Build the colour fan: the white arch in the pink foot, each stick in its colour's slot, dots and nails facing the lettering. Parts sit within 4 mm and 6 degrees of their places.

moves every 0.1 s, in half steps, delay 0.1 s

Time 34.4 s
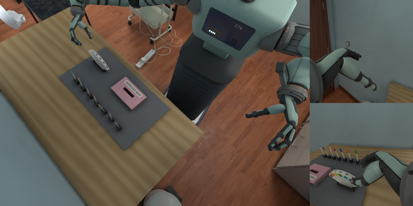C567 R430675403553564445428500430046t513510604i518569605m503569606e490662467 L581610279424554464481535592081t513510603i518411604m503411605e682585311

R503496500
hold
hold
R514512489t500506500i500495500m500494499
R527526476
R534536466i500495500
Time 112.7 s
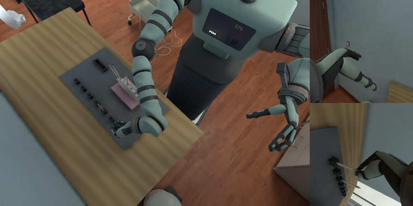C567 R475682301448561559428506431000t513532605i514546606m505536557e502639364 L581611278424554464481535592081t513510603i518411604m503411605e683585311

Rm500499500
Rm500499500
hold
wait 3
R500484503
R500472503
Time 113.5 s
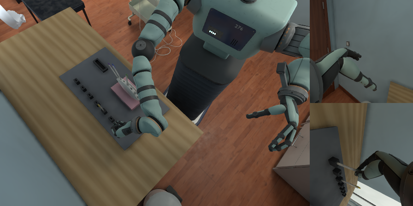C567 R475682301448561559428506431000t513532605i514546605m505534557e502639364 L581611278424554464481535592081t513510603i518411604m503411605e683585311

R500466503
R499464504
R501460507499498501500e484480504
R504458513499492501500e473482513
R506466517499480499500
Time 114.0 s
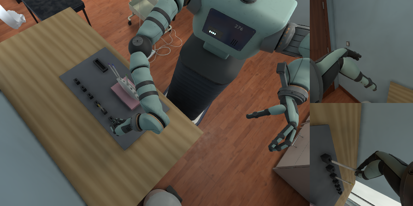C567 R475673301446561558430505429000t513532605i514546605m505534557e499635364 L581611278424554464481535592081t513510603i518411604m503411605e683585311

R506474520497470497500
R504480524497466497500
R504480527497464497500
R504482527496464496500
R504482527496462496500
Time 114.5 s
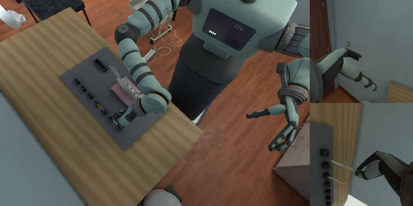C567 R476667306433564538454504411000t513532605i514546605m505534557e485634376 L581611278424554464481535592081t513510603i518411604m503411605e683585311

R503482528496462499500
R502482530496464499500
R500482531494464497500
R499484533494462497500
R499484533494462497500
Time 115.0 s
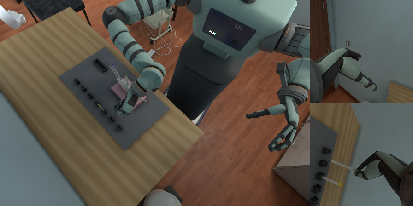C567 R477663313426566509488500401000t513532605i514546605m505534557e473630392 L581611278424554464481535592081t513510603i518411604m503411605e683585311

R500486534496464499500e472474574
R500486534496464499500
R497486534496462499500
R496486535493462499500
R496486535493464499500
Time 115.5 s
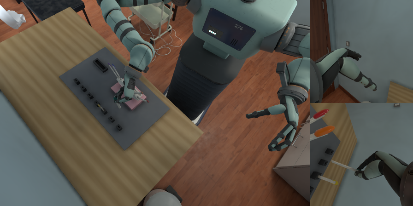C567 R476660321429567479524496403000t513532605i514546605m505534557e465623413 L581611279424554464481535592081t513510603i518411604m503411605e683585311

R496486535494464500500
R496488535494462500500
R496490535493462499500
R495490534493462499500
R495490534494462500500
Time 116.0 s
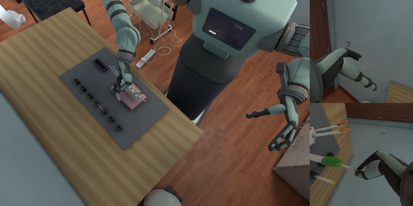C567 R476657329441565452557490418000t513532605i514546605m505534557e465615435 L581610279424554464481535592081t513510603i518411604m503411605e683585311

R496490533494464500500
R496490527494472500500
R500494520496478499500
R500496514497482500500
R500494514496482501500
